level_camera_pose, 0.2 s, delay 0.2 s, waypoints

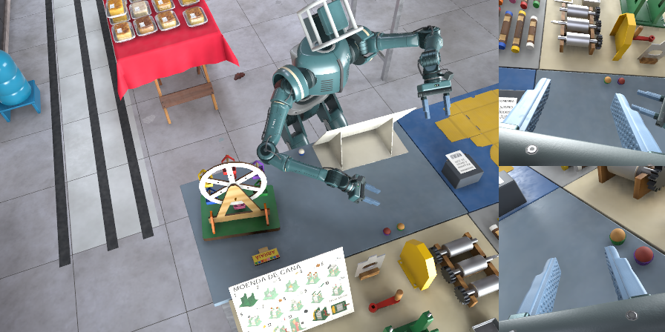R 397 1514 959, 87 46 -18, -20 -1 -98, 50. L 609 1207 1124, 11 68 -73, -99 0 -15, 68. Base. Camera 1631, -7 79 61, 100 9 0
R599878490587546482480499402050 L652802531511568427401500485068 B500500500

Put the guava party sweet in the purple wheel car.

R598880487587546481479500402050 L652802531511568428401500485068
